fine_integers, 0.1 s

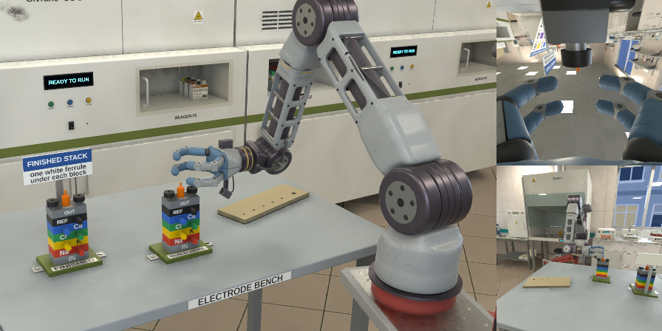R 680 -375 203, 94 33 1, -33 94 0, 50, tips 18 -33 133, 18 32 132, -18 31 131, -18 -30 131. Base. Camera 900 1036 699, -24 -91 -32, -97 25 3
67978,-37489,20255,-2678,15435,2646,4979,1799,-3334,13310,1842,3245,13204,-1842,3052,13094,-1842,-3006,13077,0,0,0

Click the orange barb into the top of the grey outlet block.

65721,-38238,23224,-2674,15427,2653,5048,1802,-3359,13314,1842,3308,13219,-1842,3326,13154,-1842,-3313,13136,0,-2,0
